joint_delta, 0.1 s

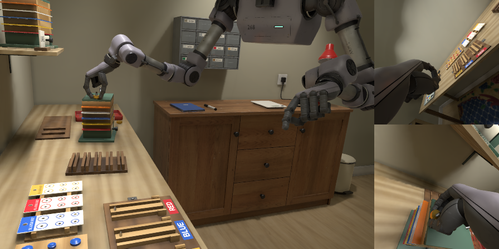R joints 24 11 86 -16 -84 45, 573 -425 189, 0 1 -100, 65 -76 0, 21, tips 16 29 124, 22 63 125, 5 67 125, -12 43 56, -28 40 51. L joints -15 27 124 2 -48 3, 471 388 220, 43 30 -85, -90 25 -36, 0, tips 32 -78 94, 26 -110 121, 5 -40 64, -11 -38 59, -27 -36 54. Torso joints 613. Base. Camera 1123 658 396, -68 -69 -26, -72 69 5

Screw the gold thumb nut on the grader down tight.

R549464413386432679481t505518495i500494498m500491497r500500500l500500500 L497499501499501501500t500500500i500501500m500500501r500500500l500500500
